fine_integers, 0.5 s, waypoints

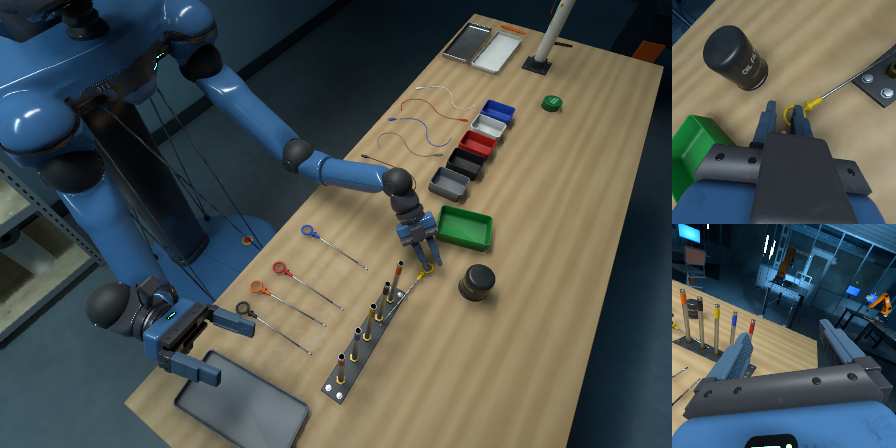R 607 -379 265, 99 13 -2, 12 -86 49, 94. L 844 59 27, 66 -36 -66, -72 -55 -42, 24. Camera 828 -449 844, -26 51 -82, 89 45 0
60721,-37882,26507,19671,6482,19911,9366,84399,5860,2718,-24182,14685,-12805,2390

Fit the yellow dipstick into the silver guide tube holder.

60746,-37862,26504,19677,6480,19902,9366,79130,10705,2418,-25263,17151,-11542,2396
